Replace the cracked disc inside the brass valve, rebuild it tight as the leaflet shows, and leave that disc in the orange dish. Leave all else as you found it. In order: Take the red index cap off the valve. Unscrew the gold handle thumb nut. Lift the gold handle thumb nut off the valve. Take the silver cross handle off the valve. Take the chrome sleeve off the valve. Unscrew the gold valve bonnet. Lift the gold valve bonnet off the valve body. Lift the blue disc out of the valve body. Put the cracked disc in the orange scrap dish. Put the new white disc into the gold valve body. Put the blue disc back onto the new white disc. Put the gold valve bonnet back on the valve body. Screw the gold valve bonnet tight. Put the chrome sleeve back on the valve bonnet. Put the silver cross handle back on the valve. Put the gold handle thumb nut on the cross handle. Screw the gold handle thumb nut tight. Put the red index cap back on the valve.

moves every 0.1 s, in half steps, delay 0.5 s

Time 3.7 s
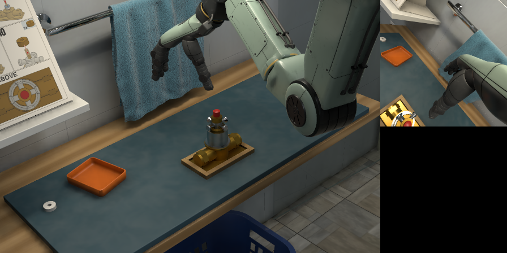C532 R488651556500600500414500550115t519487648i527625649m505626650r484626645e550623472

hold
Rm500498500
Ri497500500m500477498r500488501
Ri495500500m501448482r500451492
Ri494500499m502437455r502431465
Ri495500499m502457451r503443438
Rm502483467r504475447
Rm501496487r501496473
Rm500498492
Ri500501500m500499494r500500498
R505502496500506500500t500503501i500498500
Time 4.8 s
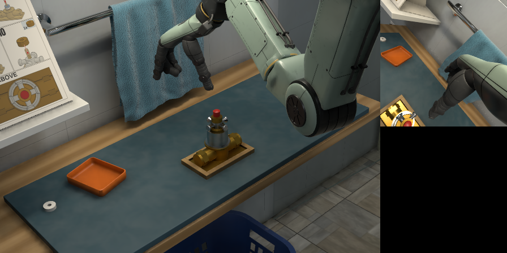C532 R488651556500600500414500550097t519487648i523624649m506582638r483588642e550623471

R511502491500518500500t500507501i500494500
R518506481500532500500t500510501i500491500
R527508473500546500500t500510500i500491500
R532510467500554500500t500510500i500491500
R534512465502560499500t500510500i500490498
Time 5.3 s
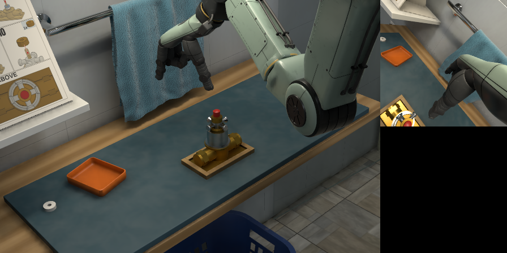C532 R488651556500600500414500550080t520487647i520620650m508552592r487548581e550623471

R535512464502562499500t500510500i500490492
R535512464500560500500t500510495i501490486
R535512467500560500500t500510488i502491484
R534514468500558497500t501509484i502492489
R528510470500550497500t502507485i502492495
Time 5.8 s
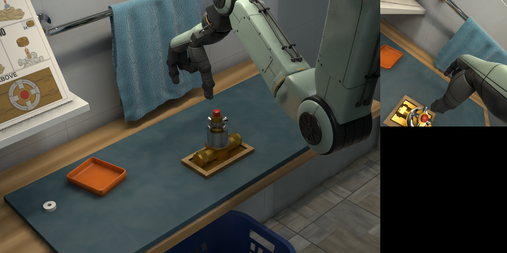C532 R494653550500600499436500577059t520501649i520607650m508552589r487548580e555626459

R521508478499538498500t501508492i501491499
R513506487499524498500t501509497i501495500
R507504492499512498500t500510499i500496500
R502502496499506498500
Rt500499499i500495499
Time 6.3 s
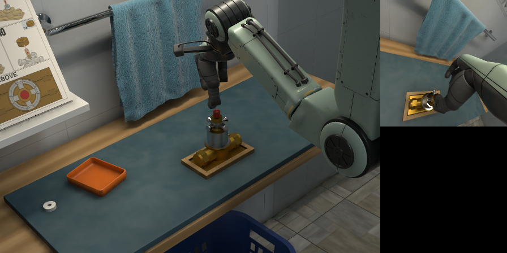C532 R504656541499600500489500599033t521518637i522589632m508552589r487548580e562627446

Rt501506497i502487495m500500497r500501497
Rt500499500i500501500m500501500r500501500
Rt500501501r500500501
R502502499i499507502m500500502
Re503490498
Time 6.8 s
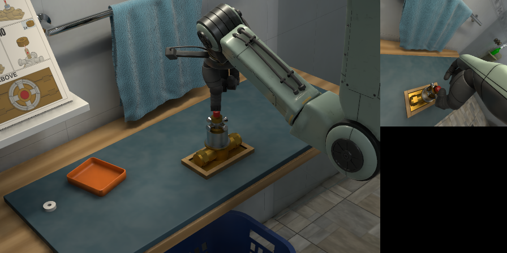C532 R507657537500600500511500599015t522532629i523580631m508552589r487548580e563626445

R500502500t500501500e503480495
Re505472493
Re507468492
Re507464492
Re507464492
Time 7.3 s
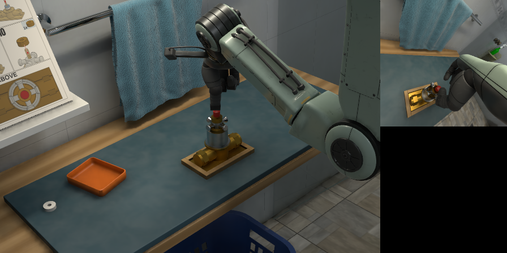C532 R507657537500600500511500599014t522533629i523579630m508553589r487549580e563626445

R500498500e505466493
Re503470495
Re505476496
hold
hold
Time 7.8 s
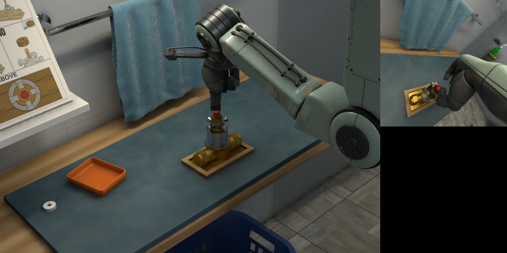C532 R507658537500600500511500599013t522534629i523580630m508552590r487548580e564619444

hold
hold
hold
R503514498t500499500
R505530496t500501500i500499500
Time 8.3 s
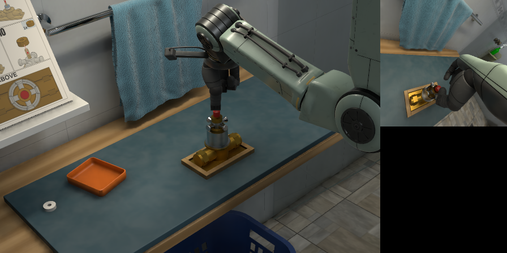C532 R507658537500600500511500599013t522534629i523580630m508552590r487548580e565612443

R503538498t500505500i500495500
R500534500
R500524500i500495500
R500514500i500495500
Rt500501500i500495500
Rt500496500i500495500
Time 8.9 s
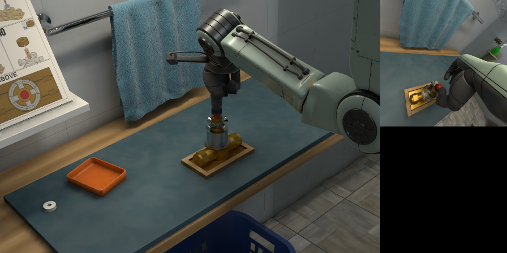C532 R508661537500600500511500599013t522533629i523579630m508552590r487548580e566612442

Rt500498500i500499500
Rt501503498i501497498m500500499r500500499
Rt501509497i501493496m500500496r500500496
Rt501511496i502490495
Rt501509496m500500496r500500496
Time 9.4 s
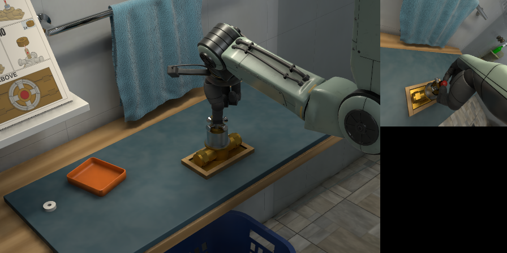C532 R508667537500600500511500599005t522538629i524572631m508552589r487548580e566612442

Rt501510496i502490495m500500496r500500497
Rm500500496r500500497
Rm500500496r500500497
Rm500500496r500501497
Rt502511495i502488494m500500496r500501497
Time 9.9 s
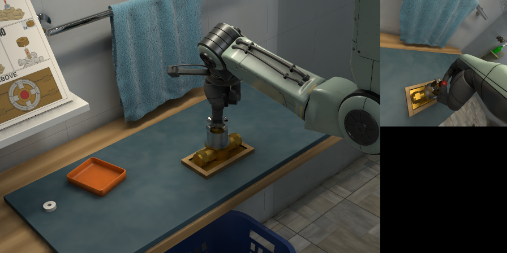C532 R508667537500600500511500599002t522540628i525569630m508552586r487549576e566612442

R500496500t502516492i503484491m500501497r500501497
R500490500m500501498
R500488500t502517492i503483491m500501499r499501498
R498484501i503482490m500501499r499502499
R500488500t503517492
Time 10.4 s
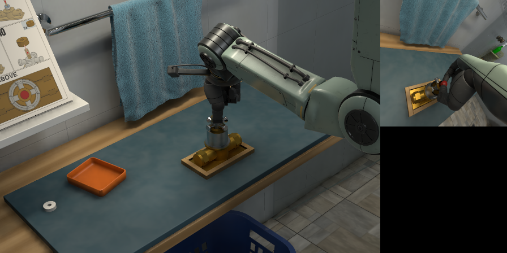C532 R508667537500600500511500599002t522540628i525569630m508552579r487549571e566612442

R500490500
hold
hold
hold
R503490500500498500500t503515493i503484490
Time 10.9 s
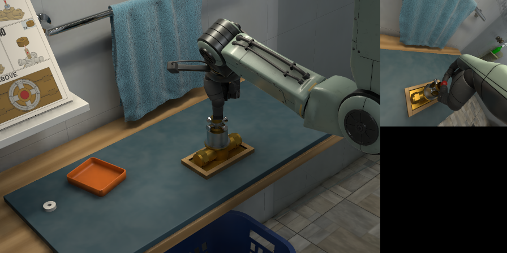C532 R508665537500600500511500599001t521541628i525569631m508554576r486551568e566612442

R508484504500492500500t503514494i503485491
R520496512498482501500t503513495i502486492
R532512521498472501500t503511496i498487492
R538524526500466500500
R540532525500464500500i501488493
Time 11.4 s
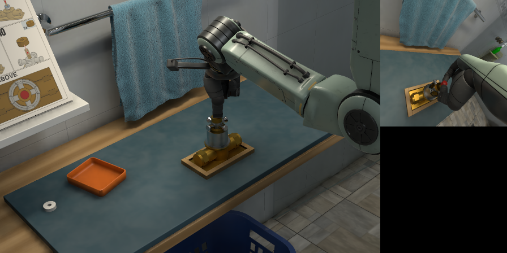C532 R508663537500600500510500599001t521541627i524569631m508554576r486552568e566612442

R540536525501464502500t502511496
R540540525503466500500i501489494
R539542523502468499500t502510496
R537544524502468499500
R537548524503466500500
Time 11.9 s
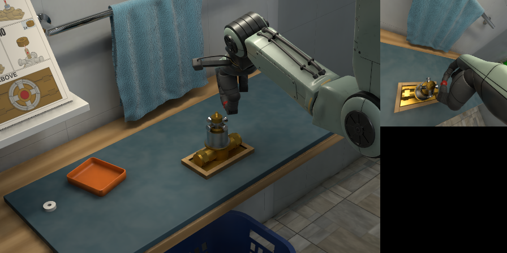C532 R515665542500600499487501599001t522541628i526568631m508554576r486552568e566612439

R537552524501466502500
R536562523500468500500
R531568519502472499500
R519558511502482499500
R508542504
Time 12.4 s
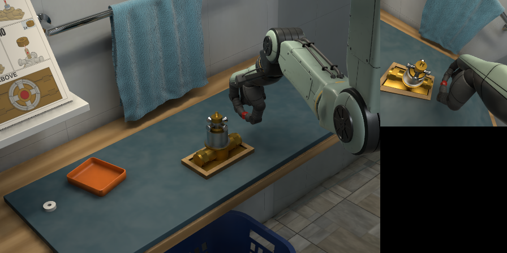C532 R526677548500600499455501589002t523540628i525568631m508554576r486552568e563612440

R503526500
R500514500t501507497i501493496
R499506498t500502499i500498499
Rt500499500i500500501
Ri500501501
